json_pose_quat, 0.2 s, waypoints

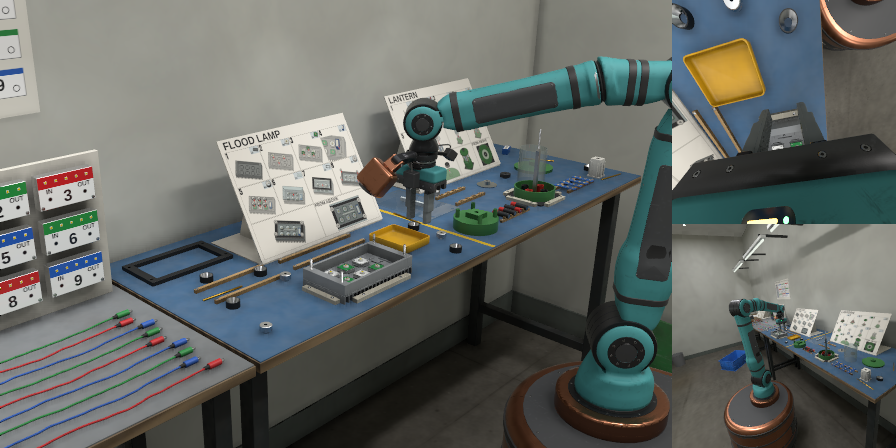R 464 258 112, 0 0 -100, -100 4 0, 36. Base. Camera -500 1638 730, 62 -70 -36, -75 -66 1
{"arm": {"position": [0.464, 0.258, 0.112], "rotation": [0.000, -0.693, 0.721, -0.001], "gripper": 0.036}, "base": [0.000, 0.000, 0.000]}

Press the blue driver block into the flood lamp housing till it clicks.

{"arm": {"rotation": [-0.002, -0.690, 0.723, 0.002], "gripper": 0.037}, "base": [-0.003, -0.058, -0.001]}
